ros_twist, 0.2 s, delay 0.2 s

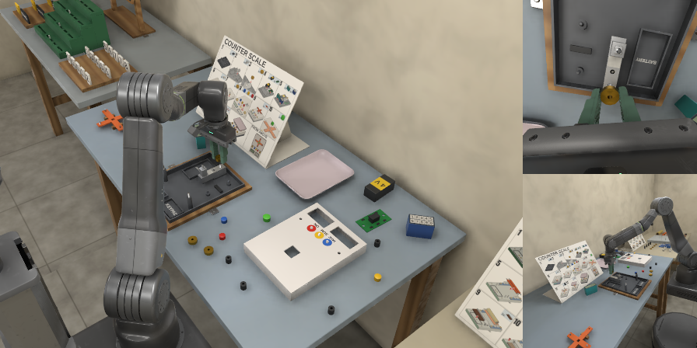R 500 347 75, 0 0 -100, -25 97 0, 25. Base. Camera -113 -708 1050, 45 61 -65, 80 -60 -1

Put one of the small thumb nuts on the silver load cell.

twist: {linear: {x: 0.002, y: 0.000, z: -0.023}, angular: {x: 0.00, y: 0.00, z: 0.00}}
gripper: {position: 0.000}
cmd_vel: {linear: {x: 0.000, y: 0.000}, angular: {z: 0.00}}
